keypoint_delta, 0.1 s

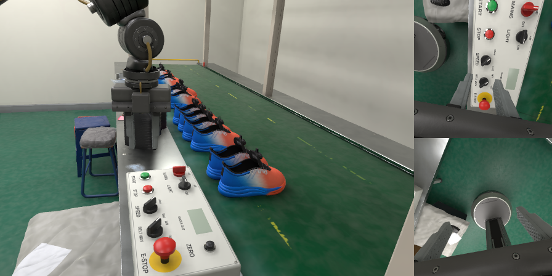R -310 61 62, 0 100 0, -47 0 -88, 110. L -122 237 552, -1 100 0, 99 1 14, 36. Camera 1236, 2 37 93, 100 -5 0

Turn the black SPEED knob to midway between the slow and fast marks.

L505537499500500488499501510
